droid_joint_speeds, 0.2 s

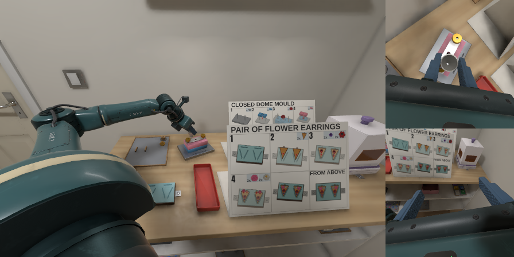R joints -18 50 76 138 -67 82 -32, 298 -342 1128, 77 54 -34, 63 -67 38, 110. L joints 45 88 -45 106 -102 55 17, 494 460 935, 60 -3 -80, -6 -100 0, 33. Torso joints 333. Base. Head 44 31. Camera 93 62 1285, 62 60 -51, 70 -72 0

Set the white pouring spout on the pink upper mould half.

[0.00, -0.04, 0.03, 0.01, 0.02, 0.03, -0.02, 0.00, 0.40, -0.36, -0.31, -0.31, -0.17, 0.12, -0.06, 0.79, 0.006, 0.000, 0.000, 0.00, 0.00, 0.00]
